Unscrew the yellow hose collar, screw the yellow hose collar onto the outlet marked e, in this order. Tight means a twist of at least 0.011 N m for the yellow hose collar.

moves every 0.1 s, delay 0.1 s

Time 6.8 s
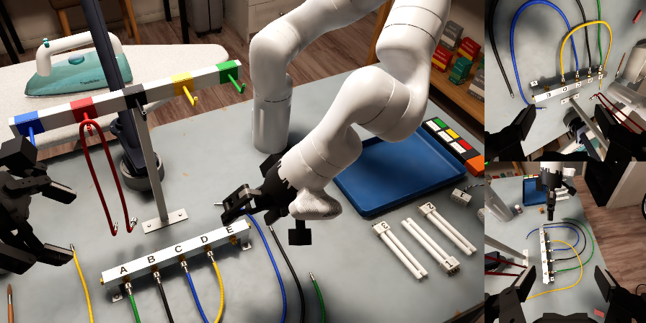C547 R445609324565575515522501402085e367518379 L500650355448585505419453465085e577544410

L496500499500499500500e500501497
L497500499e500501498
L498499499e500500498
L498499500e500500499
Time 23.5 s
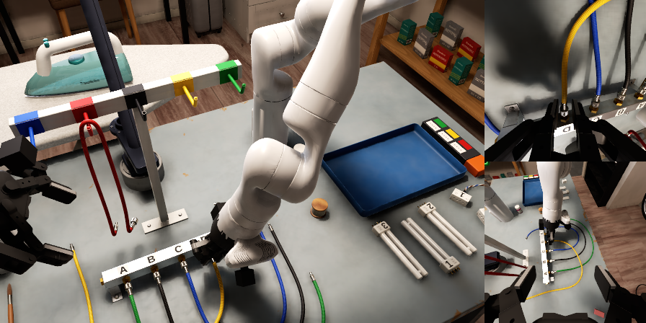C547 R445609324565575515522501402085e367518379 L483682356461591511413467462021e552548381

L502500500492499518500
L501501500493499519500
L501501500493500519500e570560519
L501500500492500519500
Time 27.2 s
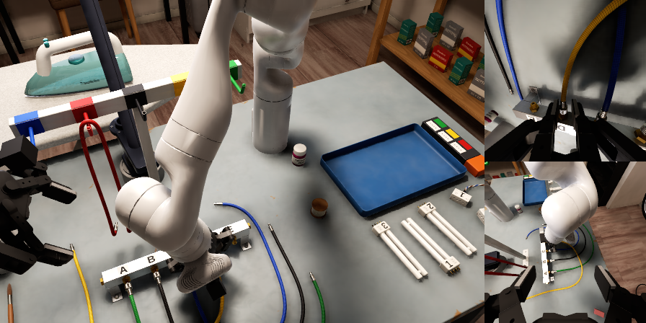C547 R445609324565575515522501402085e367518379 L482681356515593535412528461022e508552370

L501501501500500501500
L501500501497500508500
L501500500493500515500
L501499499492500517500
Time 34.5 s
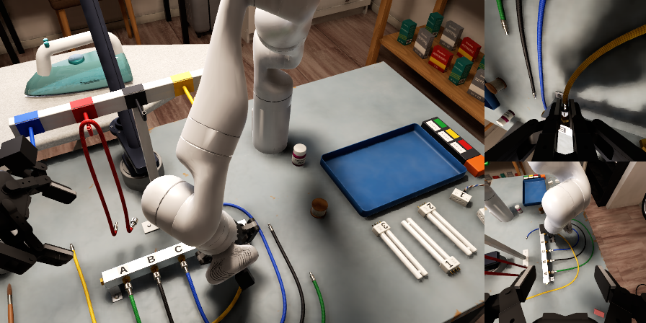C547 R445609324565575515522501402085e367518379 L496682361521590538415536462012e511550371

L499500502497500508500
L500500503494500514500
L500500503493500517500
L500500502493500518500
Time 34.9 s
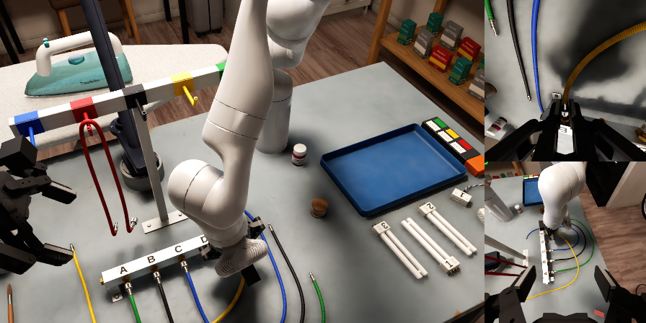C547 R445609324565575515522501402085e367518379 L496682361508595531411520460012e518546375

L500500502493500518500
L500500502493500517500
L500500502494500517500
L500500502494500518500
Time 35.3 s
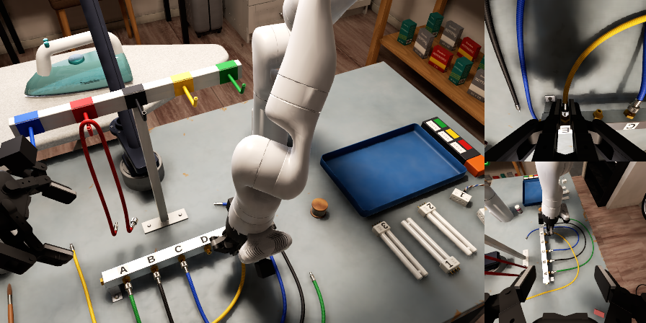C547 R445609324565575515522501402085e367518379 L496682361482596519409491459012e537541383

L500501502493500518500
L500501502493501517500
L500501502493501517500
L500501501493500518500
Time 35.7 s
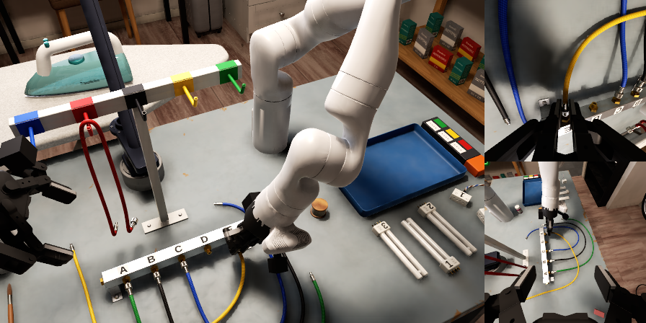C547 R445609324565575515522501402085e367518379 L496682361457590509415463463012e561546389

L500501501493500518500e568543520
L501501501493500518500
L501501500493500518500
L501501499492500518500
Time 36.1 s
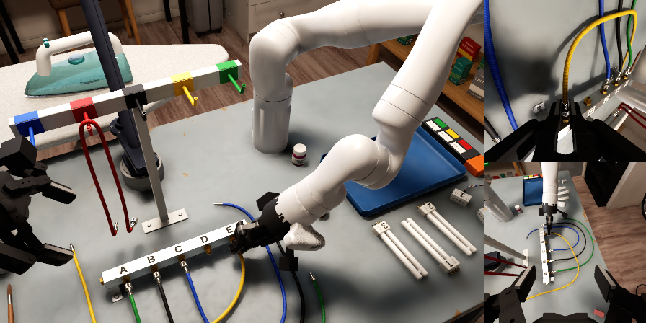C547 R445609324565575515522501402085e367518379 L497682361434575499429438468012e589563397

L501500499492500517500
L502500498493500516500
L502500498495499510500
L502500498498499504500
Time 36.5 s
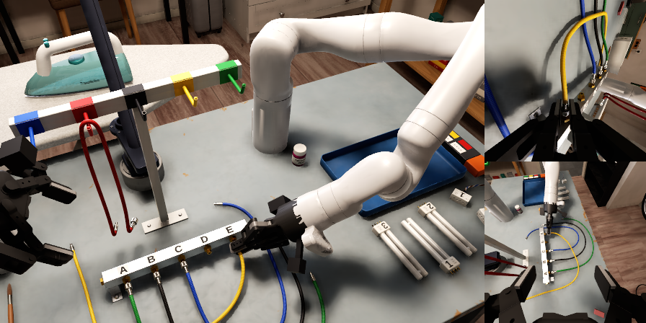C547 R445609324565575515522501402085e367518379 L497682361418556493446419476012e610590409

hold
hold
L500500500500500500500
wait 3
L500500500500500500510
L500500500500500500509
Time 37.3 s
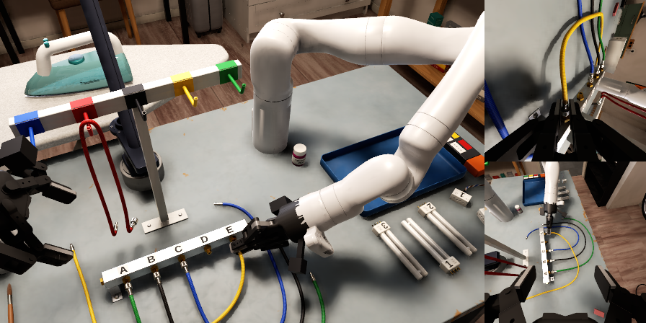C547 R445609324565575515522501402085e367518379 L497682361417555492448418477012e612594412

hold
hold
hold
L500499500503500493500
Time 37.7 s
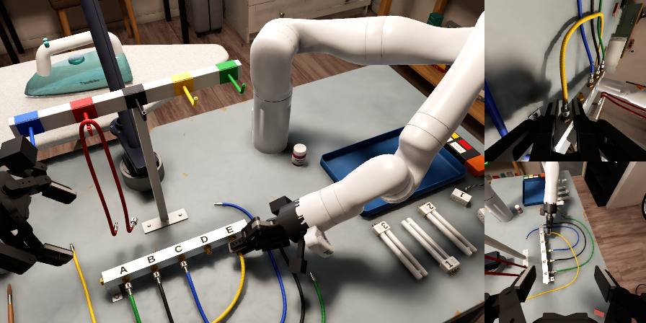C547 R445609324565575515522501402085e367518379 L497682361417555492448418477021e612594412

L501499501506500486500
L500498501507500483500
L500499500508500482500
L499499500508500482500
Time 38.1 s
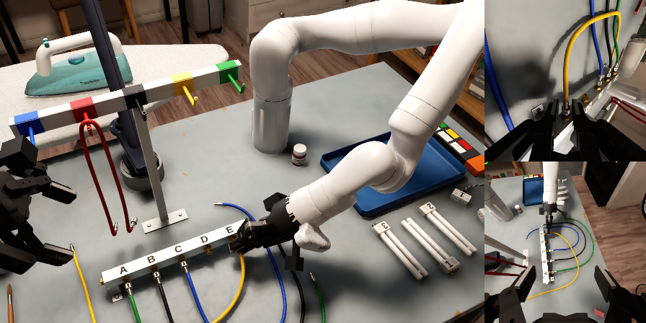C547 R445609324565575515522501402085e367518379 L497682362430571497433432470021e601576404

L499499499508500482500
L499500499507500482500
L499499499507500482500
L499499500508500482500
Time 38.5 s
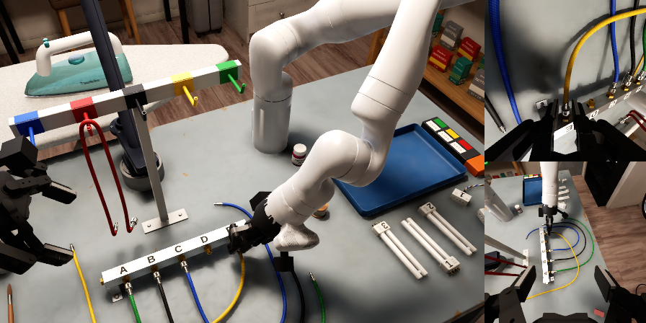C547 R445609324565575515522501402085e367518379 L497682362451587507418456463021e575553393

L499499500508501482500
L499500500508501482500
L500500499508500481500
L499500499508500481500
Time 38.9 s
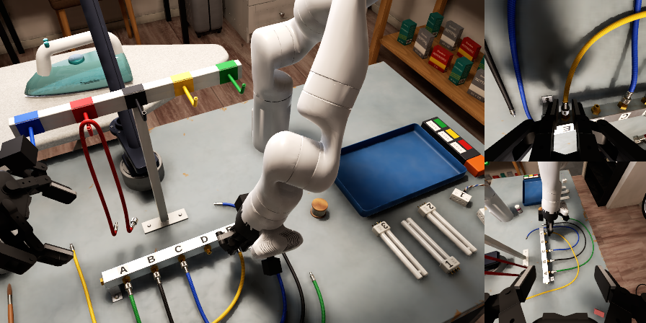C547 R445609324565575515522501402085e367518379 L496681362475595518410484460021e548543386

L499500499507501481500
L499501501508501481500e454507482
L499501501508500482500
L500502500508500482500
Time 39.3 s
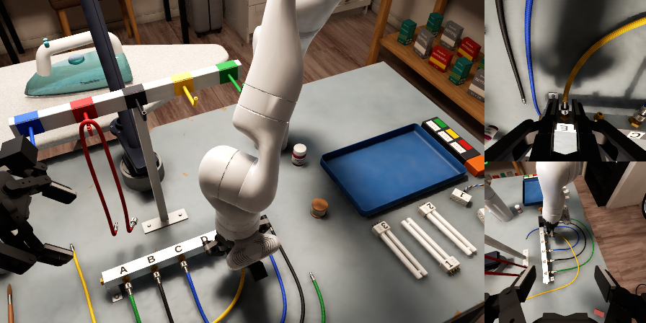C547 R445609324565575515522501402085e367518379 L496681361501596529410513459021e526542379

L500502500509501482500
L500502501506501487500
hold
hold
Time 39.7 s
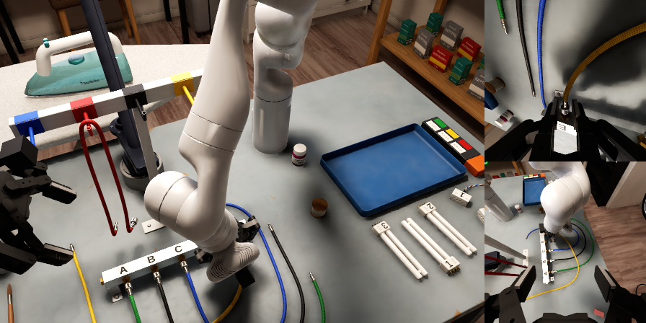C547 R445609324565575515522501402085e367518379 L496681361520591537415535461021e511548373

R500500500 L501501501501500500487
hold
hold
hold
